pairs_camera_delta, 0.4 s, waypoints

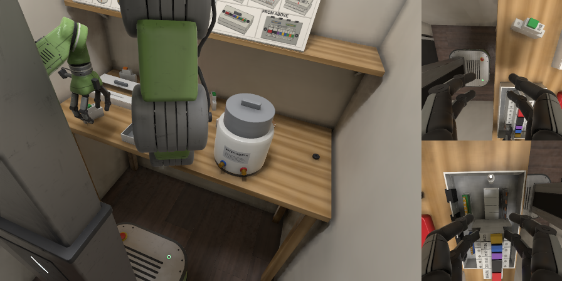R -149 -47 890, -9 73 68, -34 62 -71, 61, tips 19 -39 147, 18 39 146, -18 28 149, -18 -28 149. L -394 -96 824, -8 73 68, 35 -62 70, 58, tips 18 37 146, 18 -36 147, -18 -38 147, -18 38 147. Base. Camera 1442, 8 -73 -68

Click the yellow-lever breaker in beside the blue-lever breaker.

R: position x=+0 y=+10 z=+7 rotation rx=-0.1 ry=+0.0 rz=+0.0 grip=+1 thumb thumb_x=+0 thumb_y=+0 thumb_z=+0 index index_x=+0 index_y=+0 index_z=+0 middle middle_x=+0 middle_y=-15 middle_z=-3 ring ring_x=+0 ring_y=+14 ring_z=-3 | L: position x=+0 y=+0 z=+0 rotation rx=+0.0 ry=-0.1 rz=+0.1 grip=+1 thumb thumb_x=+0 thumb_y=+0 thumb_z=+0 middle middle_x=+0 middle_y=+0 middle_z=+0 ring ring_x=+0 ring_y=+0 ring_z=+0 | base forward=+0 left=+0 turn_left=+0.0
